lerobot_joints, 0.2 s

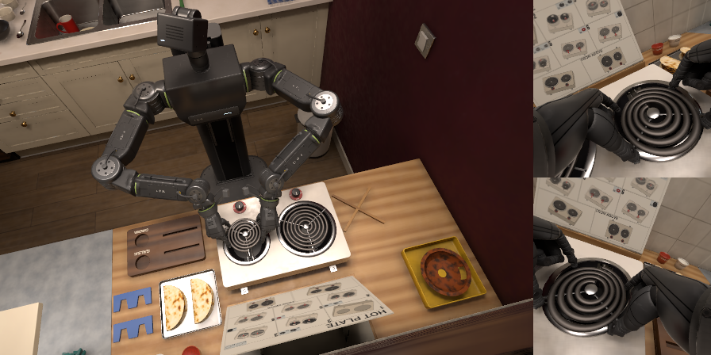R joints 85 35 -94 105 47 -63 101, 569 -38 952, 5 38 -93, 98 -19 -3, 41, tips 6 5 105, 9 80 106, 5 38 53, -8 36 46, -19 35 42. L joints 102 36 -116 101 61 -41 91, 582 65 953, -3 -35 -94, -100 0 3, 48, tips 7 2 105, 9 -80 106, 5 -37 53, -8 -36 47, -18 -35 43. Torso joints 714. Base. Camera 999 54 2030, -50 7 -87, 24 97 -6
{"right_j1.pos": 85.0, "right_j2.pos": 34.7, "right_j3.pos": -94.5, "right_j4.pos": 105.1, "right_j5.pos": 47.1, "right_j6.pos": -62.7, "right_j7.pos": 100.8, "right_grip.pos": 51, "right_thumb_x.pos": 5.6, "right_thumb_y.pos": 5.4, "right_thumb_z.pos": 105.2, "right_index_x.pos": 9.2, "right_index_y.pos": 79.8, "right_index_z.pos": 106.0, "right_middle_x.pos": 5.1, "right_middle_y.pos": 37.6, "right_middle_z.pos": 53.2, "right_ring_x.pos": -8.4, "right_ring_y.pos": 36.3, "right_ring_z.pos": 46.5, "right_little_x.pos": -18.6, "right_little_y.pos": 34.9, "right_little_z.pos": 42.4, "left_j1.pos": 101.8, "left_j2.pos": 35.5, "left_j3.pos": -115.9, "left_j4.pos": 101.0, "left_j5.pos": 60.6, "left_j6.pos": -41.2, "left_j7.pos": 90.6, "left_grip.pos": 59, "left_thumb_x.pos": 7.2, "left_thumb_y.pos": 1.8, "left_thumb_z.pos": 105.0, "left_index_x.pos": 9.3, "left_index_y.pos": -79.8, "left_index_z.pos": 105.6, "left_middle_x.pos": 5.0, "left_middle_y.pos": -37.4, "left_middle_z.pos": 52.7, "left_ring_x.pos": -8.1, "left_ring_y.pos": -36.2, "left_ring_z.pos": 47.2, "left_little_x.pos": -18.5, "left_little_y.pos": -35.1, "left_little_z.pos": 42.9, "t1.pos": 714.2, "forward.pos": 0.0, "left.pos": 0.0, "turn_left.pos": 0.0}

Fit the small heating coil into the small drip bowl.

{"right_j1.pos": 84.6, "right_j2.pos": 33.8, "right_j3.pos": -94.5, "right_j4.pos": 103.9, "right_j5.pos": 46.8, "right_j6.pos": -61.7, "right_j7.pos": 100.5, "right_grip.pos": 32, "right_thumb_x.pos": 17.1, "right_thumb_y.pos": 21.3, "right_thumb_z.pos": 105.3, "right_index_x.pos": 12.3, "right_index_y.pos": 59.9, "right_index_z.pos": 108.0, "right_middle_x.pos": 5.1, "right_middle_y.pos": 37.7, "right_middle_z.pos": 53.1, "right_ring_x.pos": -8.5, "right_ring_y.pos": 35.6, "right_ring_z.pos": 46.9, "right_little_x.pos": -18.4, "right_little_y.pos": 34.9, "right_little_z.pos": 42.4, "left_j1.pos": 101.4, "left_j2.pos": 34.6, "left_j3.pos": -116.0, "left_j4.pos": 99.9, "left_j5.pos": 60.6, "left_j6.pos": -40.4, "left_j7.pos": 90.7, "left_grip.pos": 41, "left_thumb_x.pos": 20.2, "left_thumb_y.pos": -18.2, "left_thumb_z.pos": 107.0, "left_index_x.pos": 12.3, "left_index_y.pos": -56.8, "left_index_z.pos": 106.6, "left_middle_x.pos": 5.0, "left_middle_y.pos": -37.5, "left_middle_z.pos": 52.6, "left_ring_x.pos": -8.2, "left_ring_y.pos": -36.3, "left_ring_z.pos": 47.1, "left_little_x.pos": -18.2, "left_little_y.pos": -35.1, "left_little_z.pos": 43.0, "t1.pos": 716.2, "forward.pos": 0.0, "left.pos": -0.1, "turn_left.pos": 0.0}
